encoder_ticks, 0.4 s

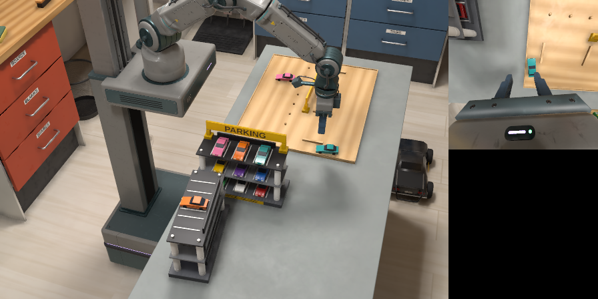R joints 26 47 23 85 -20 53 -6, 634 -120 967, -1 0 -100, -14 99 0, 46. Torso joints 590. Base. Camera 801 -1412 2041, -26 69 -67, 95 32 -4
2347,2581,2305,3012,1815,2652,1984,46,590,0,0,2048

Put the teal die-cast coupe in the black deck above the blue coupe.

2294,2678,2292,2980,1775,2589,2044,46,590,0,0,2048
